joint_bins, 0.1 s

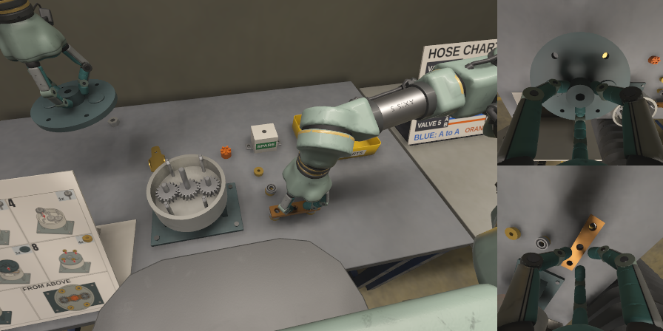R joints 93 44 -107 138 -132 95 68, 352 -175 78, 8 0 -100, -100 1 -8, 29, tips 0 -23 146, 19 11 146, -19 11 146. L joints 113 35 -108 71 -108 112 -63, 589 275 260, 0 0 -100, 50 -87 0, 33, tips 0 25 145, 22 -12 146, -21 -12 146. Torso joints 343. Camera 101 -13 570, 60 -11 -79, -18 -98 0

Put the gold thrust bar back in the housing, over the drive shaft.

127 129 127 128 127 127 128 93 128 128 128 128 128 128 127 128 128 128 128 128 128 128 128 128 33 128 128 128 128 128 128 128 128 128 128
